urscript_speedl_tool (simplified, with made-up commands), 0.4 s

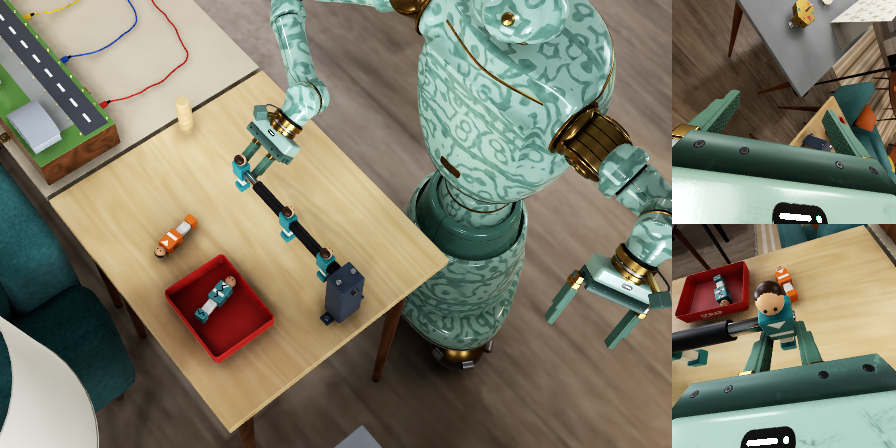R -120 1582 1005, -62 58 -53, -64 0 76, 31. L 462 1292 539, -43 77 -47, -90 -38 20, 110. Base. Camera 1688, 4 87 49, 100 -5 0

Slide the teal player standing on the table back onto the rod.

right: speedl(in_tool([0.000, -0.077, 0.000, 0.00, 0.00, 0.00]), a=5)
right: rq_move(207)
left: speedl(in_tool([0.000, 0.000, 0.000, 0.00, 0.00, 0.00]), a=5)
left: rq_move(0)
set_base([0.000, 0.000, 0.000])
